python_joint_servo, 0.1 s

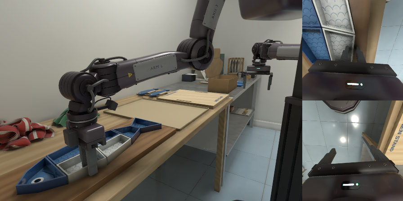R joints -11 1 0 107 13 -96 30, 392 -245 109, 0 0 -100, 68 73 0, 110. L joints 0 12 102 72 25 -83 -5, -27 642 36, 0 -1 -100, -86 -51 0, 22. Torso joints 836. Base. Camera -477 589 314, 94 -24 -25, -25 -97 -3
right.servo_j([-0.190, 0.024, -0.001, 1.870, 0.231, -1.683, 0.531])
right.gripper.move(0.110)
left.servo_j([0.008, 0.211, 1.777, 1.251, 0.430, -1.453, -0.093])
left.gripper.move(0.022)
torso.move(0.836)
base.move(0.000, 0.000, 0.000)

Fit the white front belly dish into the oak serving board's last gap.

left.servo_j([-0.001, 0.204, 1.764, 1.284, 0.439, -1.485, -0.090])
